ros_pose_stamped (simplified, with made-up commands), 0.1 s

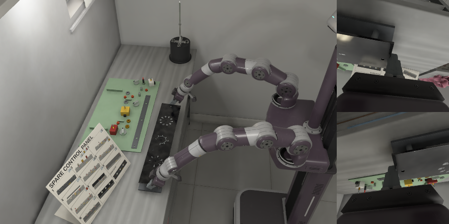R 685 -309 889, 51 -4 -86, 5 100 -1, 0. L 708 302 889, 52 0 -85, 2 100 1, 0. Base. Camera 436 1227 2309, 13 -71 -69, -99 -14 -3
right_pose: {position: {x: 0.6846, y: -0.3087, z: 0.8890}, orientation: {x: 0.023, y: 0.964, z: -0.012, w: 0.265}}
right_gripper: {position: 0.0000}
left_pose: {position: {x: 0.7080, y: 0.3021, z: 0.8894}, orientation: {x: 0.013, y: 0.963, z: 0.002, w: 0.271}}
left_gripper: {position: 0.0000}
base: {forward: 0.0000, left: 0.0000, turn_left: 0.000}

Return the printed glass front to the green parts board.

right_pose: {position: {x: 0.6877, y: -0.3032, z: 0.9175}, orientation: {x: 0.021, y: 0.964, z: -0.005, w: 0.265}}
left_pose: {position: {x: 0.7077, y: 0.2942, z: 0.9175}, orientation: {x: 0.016, y: 0.962, z: -0.005, w: 0.271}}
base: {forward: -0.0001, left: -0.0001, turn_left: 0.000}
